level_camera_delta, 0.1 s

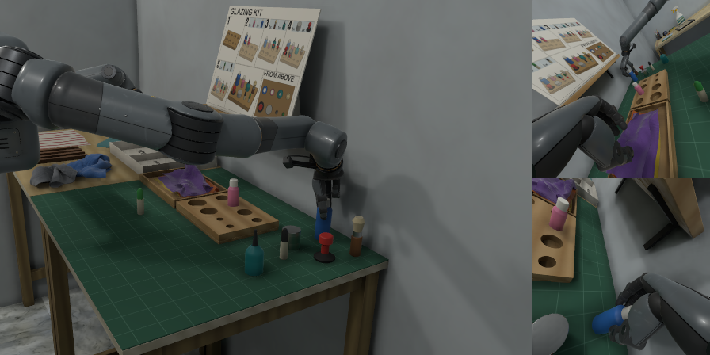R 162 454 1127, 11 99 -3, 13 1 99, 31, tips 17 22 123, 26 69 124, 6 70 124, -13 40 60. L -312 384 1460, 24 97 -9, -91 25 34, 28, tips 17 -24 123, 26 -69 125, 6 -69 124, -13 -40 66. Base. Camera 531, 1 32 95, 100 -5 0

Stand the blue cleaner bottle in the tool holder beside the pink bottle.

R499489500500500500485t501508499i500497499m500496499r500501498 L500500500500500500499t500500500i500500500m500500500r500500500 B500500500
